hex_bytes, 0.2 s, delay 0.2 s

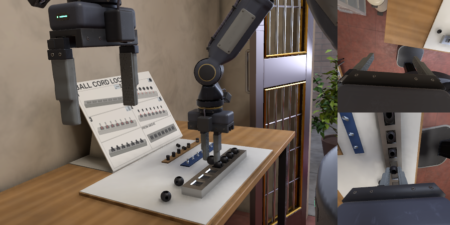R 98 294 831, 0 100 0, 85 0 -52, 20. L -87 72 418, 0 100 0, 45 0 89, 110. Camera 369, -1 20 98, 100 5 0

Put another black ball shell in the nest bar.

7F88028AD800800800DFE800800800800800800000
